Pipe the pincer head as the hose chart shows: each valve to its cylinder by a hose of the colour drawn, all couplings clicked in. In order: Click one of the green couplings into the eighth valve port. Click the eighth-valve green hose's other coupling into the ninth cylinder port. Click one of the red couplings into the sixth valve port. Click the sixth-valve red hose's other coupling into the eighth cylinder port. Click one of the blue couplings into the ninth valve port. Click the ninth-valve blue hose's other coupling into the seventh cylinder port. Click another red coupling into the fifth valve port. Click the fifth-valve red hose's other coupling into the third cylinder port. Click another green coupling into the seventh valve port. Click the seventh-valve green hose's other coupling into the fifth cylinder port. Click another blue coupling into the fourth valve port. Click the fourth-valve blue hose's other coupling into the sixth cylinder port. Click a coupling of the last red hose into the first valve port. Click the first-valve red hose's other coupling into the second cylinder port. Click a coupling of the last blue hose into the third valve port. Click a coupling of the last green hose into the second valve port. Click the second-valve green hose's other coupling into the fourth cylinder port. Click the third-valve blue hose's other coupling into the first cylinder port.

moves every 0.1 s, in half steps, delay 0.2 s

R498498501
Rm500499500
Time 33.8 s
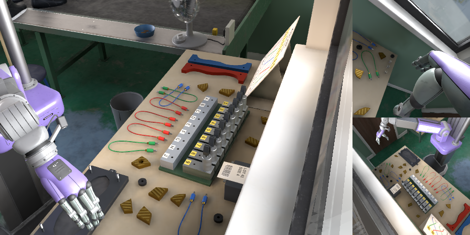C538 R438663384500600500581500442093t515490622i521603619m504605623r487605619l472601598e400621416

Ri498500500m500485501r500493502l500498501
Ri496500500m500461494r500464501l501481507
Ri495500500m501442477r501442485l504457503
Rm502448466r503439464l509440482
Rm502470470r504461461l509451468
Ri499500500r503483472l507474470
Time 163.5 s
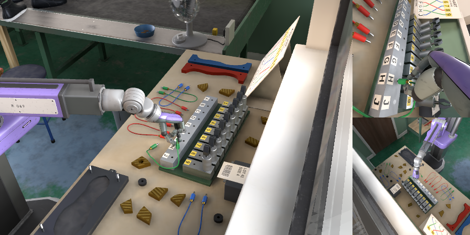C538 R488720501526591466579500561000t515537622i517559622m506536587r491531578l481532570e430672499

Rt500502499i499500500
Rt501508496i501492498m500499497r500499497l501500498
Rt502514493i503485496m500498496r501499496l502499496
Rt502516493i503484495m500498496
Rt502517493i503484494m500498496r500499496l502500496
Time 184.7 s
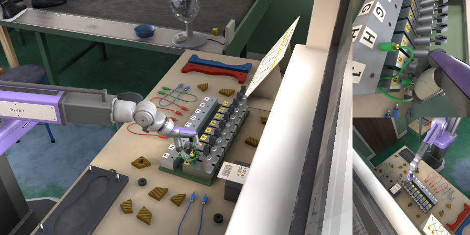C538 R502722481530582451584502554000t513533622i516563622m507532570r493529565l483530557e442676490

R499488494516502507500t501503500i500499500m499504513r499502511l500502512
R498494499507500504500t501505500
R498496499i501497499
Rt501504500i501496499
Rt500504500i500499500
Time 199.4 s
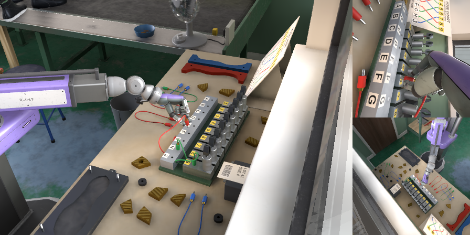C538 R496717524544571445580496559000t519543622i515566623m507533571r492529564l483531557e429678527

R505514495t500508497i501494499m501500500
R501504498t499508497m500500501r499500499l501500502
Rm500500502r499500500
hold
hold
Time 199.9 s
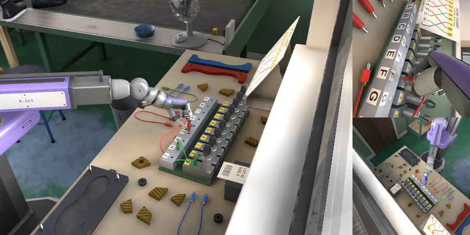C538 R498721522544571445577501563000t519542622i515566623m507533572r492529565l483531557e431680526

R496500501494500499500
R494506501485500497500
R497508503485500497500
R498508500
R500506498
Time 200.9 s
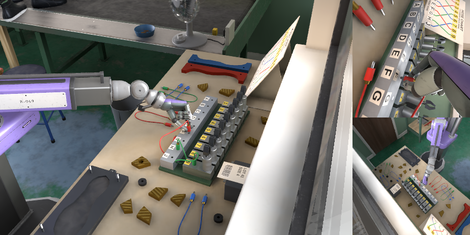C538 R498723522545566440577505563000t519542622i515566623m507533572r492529565l483531558e431683529

R500500498
hold
R500502498
R498504499
R498506499t501510496l501500502
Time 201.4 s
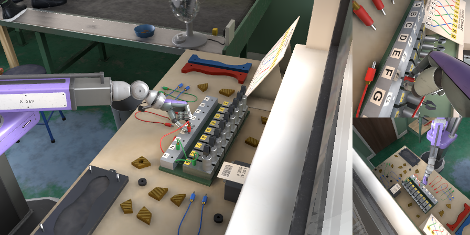C538 R498723522545566440577505563000t518542622i515566623m507533572r492529565l483531558e431683529

R497506497t502511495i501491499r500500498l501500501
R499508496t502513494i501490498m500500499
R499508496t502514494i501488498m500500498l500500499
R499508496t502515493i502485497
Rt503515493i502482496r500500498
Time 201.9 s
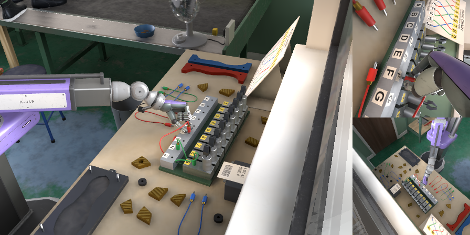C538 R497724522545566440577505563000t517544621i515568623m507533572r492529565l483531558e430684529

R499506496
Rl501500500
Rt503515493i502484497
hold
Rt503516493i502482496
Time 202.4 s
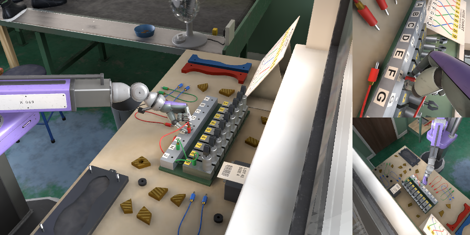C538 R497725522545566440577505563000t518544621i515567623m507533571r492529564l483531557e430685529

R498502499t503517492i502482496
R498500500t503515493i502484497
R498498500t501506497i501493499
R498498499502502501500t499500500i500501500m500500501r500500501
R500496498505502505500t499500500m500500501r500500501
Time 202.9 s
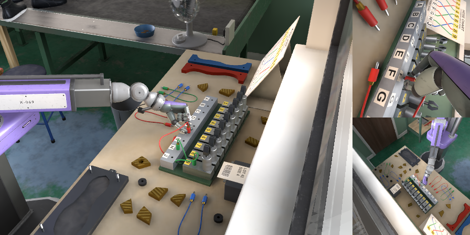C538 R497725522545566440578505563000t519544621i515567623m507533571r492529564l483531557e430684529

R501492498510502506500t500499500i500501500m500501500r500500499
R503486495521504512500i500501500m500500499r500500499
R504478493533506517500t500498499i500502500
R507474494538506522500t500498499i500503500
R509474494538504522500t497493500i500497500m500502513r499502511l500501510
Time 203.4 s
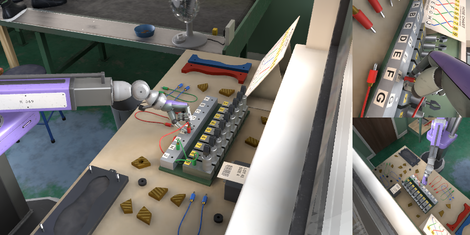C538 R498723522537577448579503561000t518541622i515569623m507533571r493529564l483530557e434679525

R505480495528502516500i501493499m499503516r499502514l499502514
R503486495519502510500t497497501i501492499
Rt499503500
R500496498i499500500
Rt500504500i500501500
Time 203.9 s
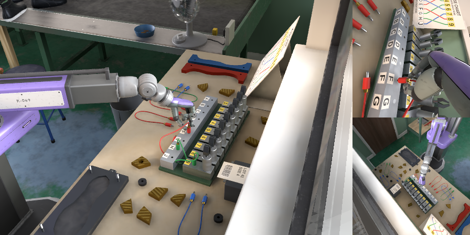C538 R499720522525590465580500559000t515535622i516563622m506536586r492531578l482532570e440672518

Rt500503500
Rt500503500
Rt500504500i500501500
Ri499502500
Rt499504500
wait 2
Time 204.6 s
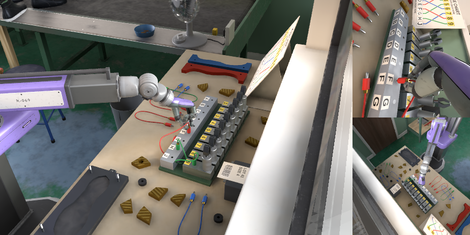C538 R499720522525590465581500559000t515540623i515565622m506537588r492531578l482532570e440672518

Rt500505497i500502500m500499498r500500498l501500499
Rt500506497i500501500m501498496r500499496l501499497
Rm501498496l501499496
Rm500498496r500499496l501499496
Rm500498496r500499496l501500497
Rm500498496r500499496l501500498
Rm500498496
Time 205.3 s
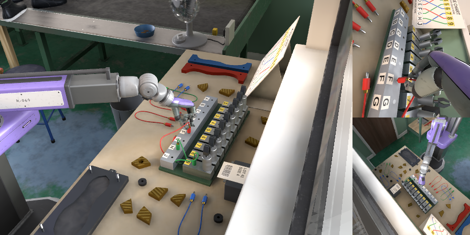C538 R499720522525590465581500559000t516542621i515566622m506537585r492530573l483531565e440672518

Rm500498496r500500497
Rm500498496l501500500
Rm501498496
hold
Rm500498496
hold
hold
hold
Rm501498497
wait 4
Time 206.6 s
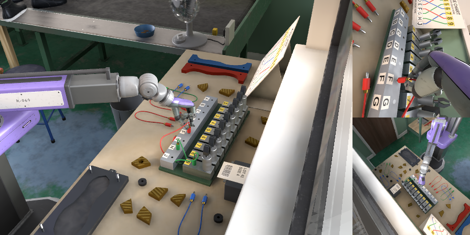C538 R499720522525590465581500559000t516543621i515566622m507535581r492530571l483531564e440672518

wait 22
R496504499
R493510497
R493514496
R495516495t500505498i501497500
R497518497t500506498i501494499m500499498
R497514497t500507497i501492499m500499497
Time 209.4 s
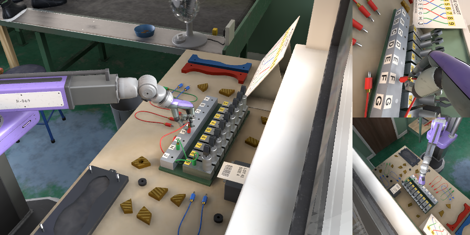C538 R498722521526590465580500559000t516543621i515568623m507535581r492530571l483531564e440674518

R497510497t500509497i501492499m500499496r500500497l501500499
R497510497t500510496i501491498m500499496r500500496l501500498
R500508498500500502500t501511496i502489498m500499496l501500497
Rt501511495i502487497r499500496
Rt502512495m500499497
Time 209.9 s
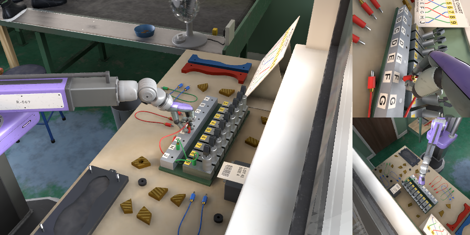C538 R498724521525590466581500559000t515544621i515568623m506534576r492529568l483531561e440676517

Rt502513494i502485497r500500496l501500499
Rt502514494i502484497m500499497l501500499
hold
Rt503515493m501499497r499500497l500500499
R498502499
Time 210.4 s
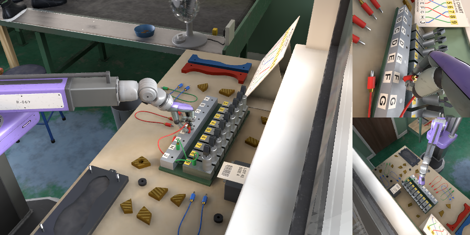C538 R498724521525590466581500559000t515544621i515567623m506534573r492529566l483531558e440676517

R498500499t503515493i503484496l500500499
R500500498t502510495i502486497m500499501r500500501l501500502
R500498498t501497499i501493499m499501507r500500503l501500506
Rt500486501i500499500m499502511r500501511l500501508
Rt500485501i500500501m500502508r499501507l500502511
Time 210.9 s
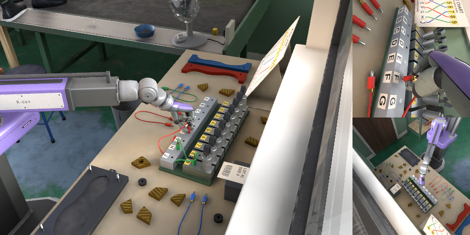C538 R498724521525591466581500559000t515543621i515567623m507533573r492529566l482531559e440676517

Rt500486501m500502506
Rt500494501m500502506r500501503
Rm499503507r500501503
Rm499503510r500501503
Rl500500502
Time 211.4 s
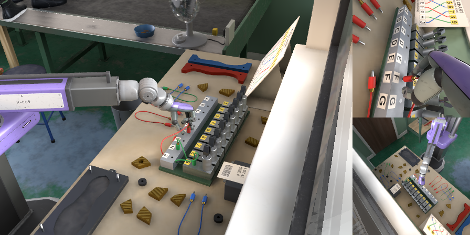C538 R498724521525591466581500559010t515527622i515568623m506536584r492531577l482532569e440676517

R498496499i500498500m500502506
R500490500
R500484502m500501502
R502482501m500501500
R500482502m500499497
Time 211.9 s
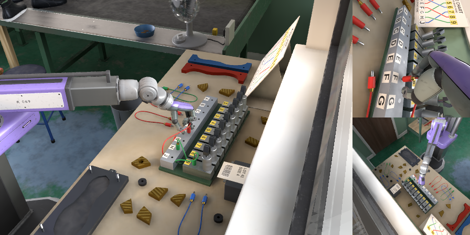C538 R498723522525591466581500559010t515527622i515567623m506538592r491531578l482532571e440674517

R500486500i500501500m500498496
R500490500i500501500m500498496
hold
hold
hold
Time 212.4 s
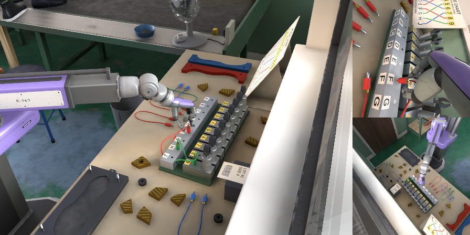C538 R499720522525591465581501559009t515527622i515567623m506536587r491531578l482532571e441672518

Rt500502500i500501500
R496498499t500506500i500497500
hold
Rt500506500
Rt500505500i501497500
Rt500504499i501495499
Rt500505499
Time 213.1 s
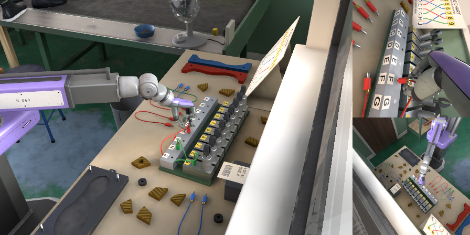C538 R498720522525591465581501559000t515535622i516564622m506536587r491531578l482532571e440672518

hold
Rt500503500i499507501
Rt500499500
Rt500505498i500499500m500500499r500499498l501500499
Rt501511495i501489498m500498496r500499496l502499497
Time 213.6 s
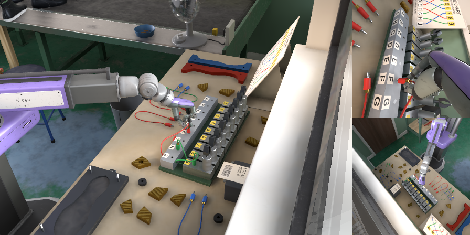C538 R498720522525591465581501559000t515538622i515566623m506536587r491531578l482532571e440672518

Rt502517493i503482496l502499496
Rt501513495i502488497m500498496r500499496l502499496
Rt501515495i502487497m501498496r500499496l502499496
Rt501516494i502487496m501498496r500499496l501499496
Rt501517494i502486496m501498496r500499496l501499496
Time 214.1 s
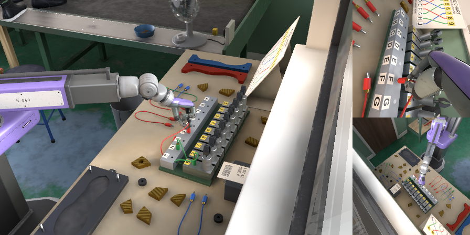C538 R499720522525591466581500559000t516542621i516560622m506535584r492530574l483530565e440672518

Ri502485495m500498496r500499496l501500497
R498498500t501517493r500499496l501500497
Rt501518492m500498496r500499496
Ri503484495r500499496l500501498
R500502498m500498496r500499496
R499506496
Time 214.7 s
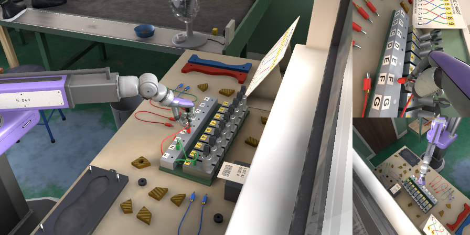C538 R498720522525591465581501559000t516542621i516560622m506535582r492528568l484530559e440672518

R499512496m501499496r500500497l500501499
R499518496
R497520497
R497522495m500499496r500501498
R497524495
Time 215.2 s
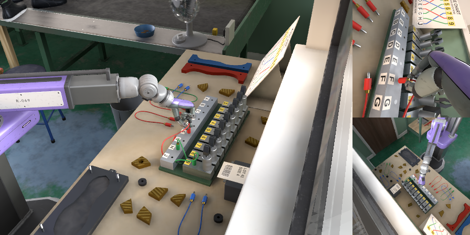C538 R499721522526590466581500559000t515543621i517561622m506536581r492528565l483531557e440673518

R499526494
R497520495
Rm501499496r499500498
Rt503515494i502484496
R499520496t502509497i501490498r499501499l501500502
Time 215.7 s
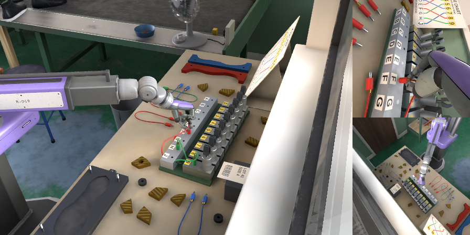C538 R498722522526590466580499559000t513544621i516562622m506536579r492529564l483531557e440675518

Rt502506498i501493498r500501502l501500504
R499518496m500498499r500501504l501500505
R501510498r500501504l500500506
R502502500l500500502
R502500500t502502499i500496499m500499502r500500503l500500502
R500500498t502493500i500502500m500500505r500500505l500501504
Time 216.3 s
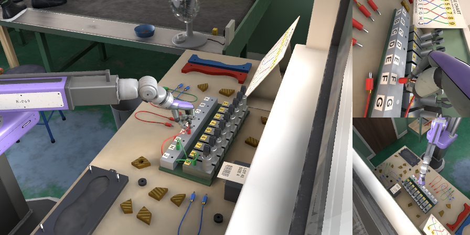C538 R499722522526590466581500559000t514542621i516561622m506535578r492530570l483531562e440674518

R500498498t501487501i499506501m500501504r499500506l500501508
R498494499500498500500t501487501i499506501
R490482500499486496500t500491500i499505500m500501505r500501503
R481474505496470493500t500497500i500502500r500501502
R464474506494462491500r500501501l500501502
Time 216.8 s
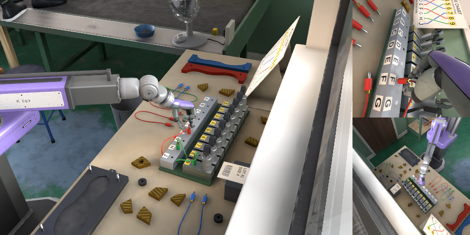C538 R498720522528590467577500564009t515528622i515567623m506536585r492531577l482532569e440673517

R451482509494460493500t500504500i500498500
R447498510494460493500t500506500i500497500
R452516507494460493500t500506500l500500501
R466534502494460493500t500505500i501497500
R481546498496464493500t500504500i501496500
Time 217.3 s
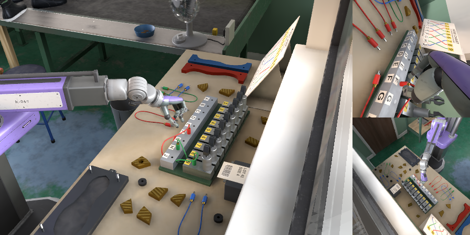C538 R488719525545586474550500587002t515534622i515565623m506536587r491531579l482532570e429673512

R493550497497476495500t500504500i501495499
R499548496i501495499
R500544498i500496499
R500542498i499503501
R500534498
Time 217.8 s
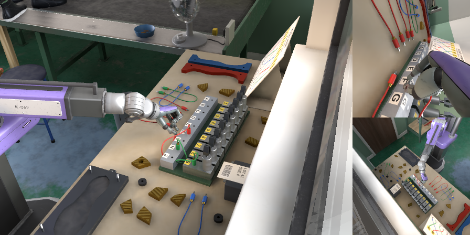C538 R487731525551584479537500593000t515538622i517558621m506536587r491531579l482532570e429683508

R498528499
R494516501i501497500
R491512504i501496499
R483512506i501495499
R478514509t503508498i501494499m500500499r500500498
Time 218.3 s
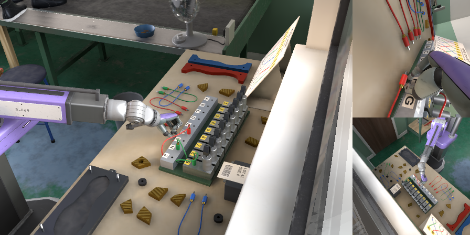C538 R486737525551583479538500593000t513538622i516560622m506536587r491531579l482532570e428688508

R464512514t505514495i502488497m500498496r500499496l501499497
R456512521t506520492i503482495l502499496
R454506521t504516493i502485495m500498496r500499496
R456494521t500496501i499505501m500500501r500501502l500501502
R472480511
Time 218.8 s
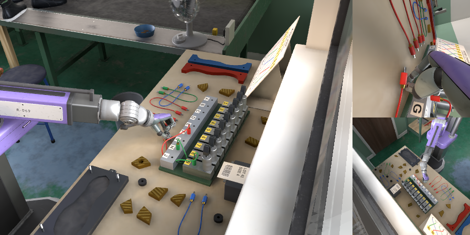C538 R477739530551583479538500593000t515542621i517551620m506537585r492530575l483531566e420690512

R490478502
Rl500501502
hold
hold
Rl500500501
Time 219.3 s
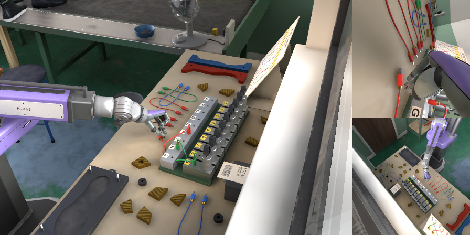C538 R475736531551584479538500593000t515538622i517557621m506537586r491532578l482532570e417688513

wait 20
R500488498505504505500t500493500i499507501
R499478496513510511500t500490500i498510502
R500474492521516518500
R502476489525520521500
R503476487531524526500i500501500
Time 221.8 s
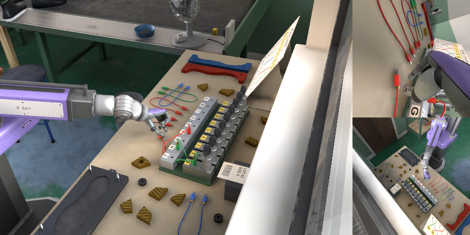C538 R475733530542590484545495589008t515529622i515567623m506537587r491532578l482532570e419684511

R501476485533526529500
R502478481536528531500
R501480479538528532500
R501482479538528532500
R499484480538528532500
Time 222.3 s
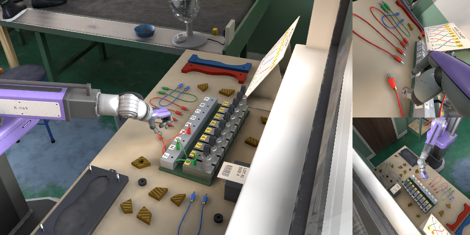C538 R475728527518598504565486575009t515528622i515567623m506537587r491532578l482532570e425680503

R499486480538530532500
R499488478536530533500
R499492478536528531500
R499494480536526531500
R498496482533524527500
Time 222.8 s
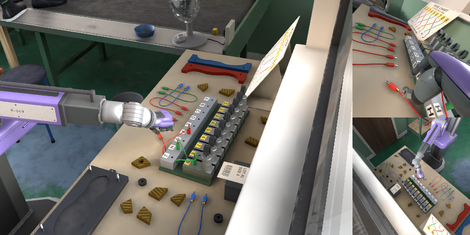C538 R474725523495594534585486551009t515528622i515567623m506537587r491532578l482532570e430681492

R498498484531522526500
R497500486526520523500
R497502488523518521500
R498506490518516516500
R498508492515512513500
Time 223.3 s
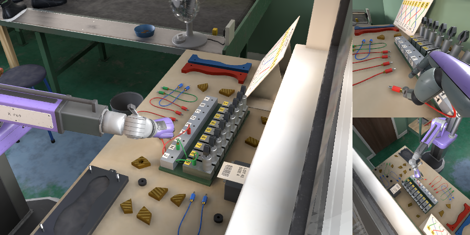C538 R474725521484580558595496531009t515528622i515567623m506537587r491532578l482532570e431685485

R499504494510508508500
hold
R498498499
hold
hold
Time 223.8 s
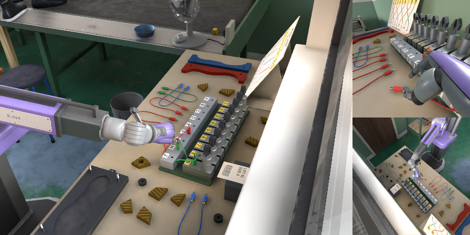C538 R474726520483574565597500525009t515528622i515567623m506537587r491532578l482532570e431687483

R492526527502498491500
R486552553503496485500
R485556549
R490540527501498496500t500502500i500501500
R494528512t500503500i500498500
R496526509
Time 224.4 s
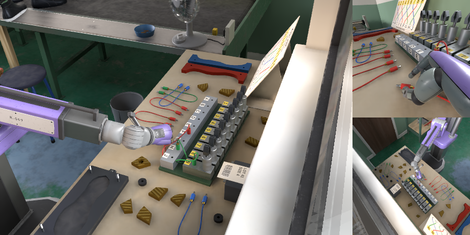C538 R472735528487575565596493527009t515528622i515567623m506537587r491532578l482532570e428696489

R499524504
R500520500t500504499i500498500r500499499
R500516498t499508498i501492499m500498497r500499496l501499498
Rt498513496i502487497m500498496l501499496
Rt497514496i502485497m500498496r500499496l502499496
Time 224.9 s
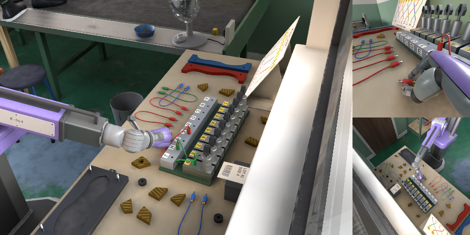C538 R471739529487574566596493527000t520536620i516564622m506536585r492531577l482532569e428700490

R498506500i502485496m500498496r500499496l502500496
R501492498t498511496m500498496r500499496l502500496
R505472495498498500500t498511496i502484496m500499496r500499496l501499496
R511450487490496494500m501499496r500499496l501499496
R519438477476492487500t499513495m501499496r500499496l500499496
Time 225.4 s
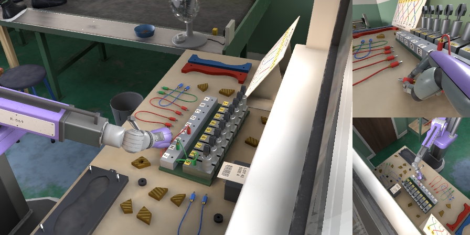C538 R472737529488575565596492527000t518538621i516562622m506533579r492530572l484531562e428699490

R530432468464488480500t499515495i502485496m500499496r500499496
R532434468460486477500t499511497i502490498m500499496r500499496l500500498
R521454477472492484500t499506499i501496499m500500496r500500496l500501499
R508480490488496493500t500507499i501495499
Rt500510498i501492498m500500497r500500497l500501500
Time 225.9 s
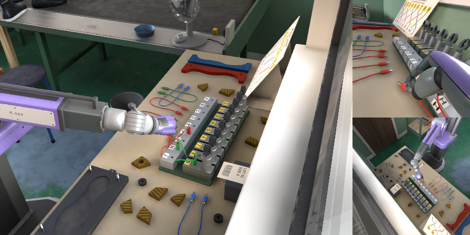C538 R478724522495590543592487537000t516543620i517554621m507532574r492528567l483530558e431682491

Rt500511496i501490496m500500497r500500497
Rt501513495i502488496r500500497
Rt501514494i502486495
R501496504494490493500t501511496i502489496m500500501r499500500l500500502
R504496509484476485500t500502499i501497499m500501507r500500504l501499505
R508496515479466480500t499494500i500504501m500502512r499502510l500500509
